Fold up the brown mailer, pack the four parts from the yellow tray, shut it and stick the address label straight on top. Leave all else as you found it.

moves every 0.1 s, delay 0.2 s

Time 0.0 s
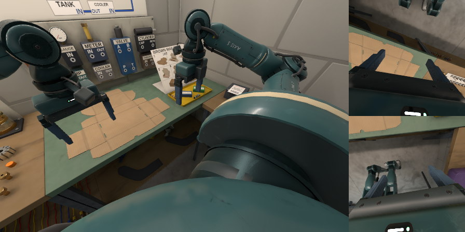C545 R512565340499600500567501574110e581540333 L438568302499600500433500426110e401525238 E453544

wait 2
L500501503502502500500
L500501508504504499500
L499502513506506499500e499500499
L499502518509509499500e499500499
L498501522512513500500e498498497
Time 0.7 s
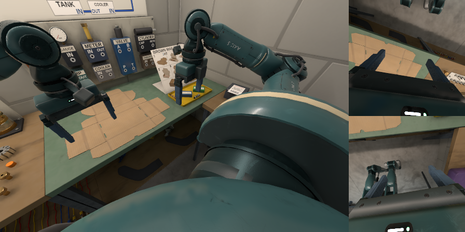C545 R512565340499600500567501574110e581540333 L438568304500600504430503428110e400525238 E453544

L497501527515516500500e496500495
L497499531518518502500e496501496
L496497535520520504500e496502496
L495493537522523506500e496501496
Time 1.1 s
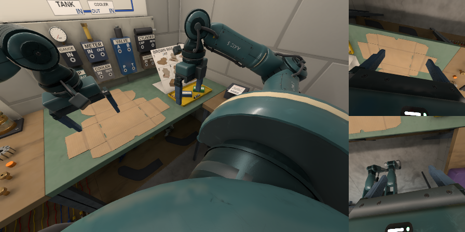C545 R512565340499600500567501574110e581540333 L437568314503597523417515446110e400525237 E453544

L494489539525525509500e495500494
L494485540527527512500e495503495
L495480539528529516500e496502496
L495476537530529520500e495501494
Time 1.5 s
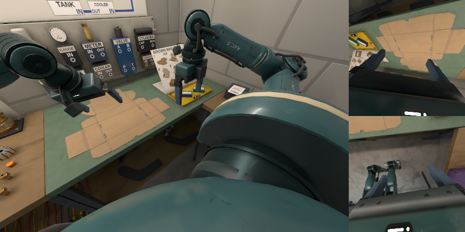C545 R512565340499600500567501574110e582540333 L435565330506585552403516484110e398525236 E453544

L496471533532529524500e494502493
L499468529533529527500e494502493
L501467523533528530500e495501494
L503466517534526533500e495502494
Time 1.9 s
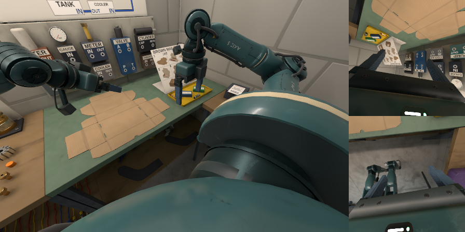C545 R512565340499600500567501574110e581540333 L433554346512558580406482527110e396526234 E453544

L504468510534524534500e494503492
L502473503533522535500e493504491
L499479497532519536500e492505489
L497485492531516535500
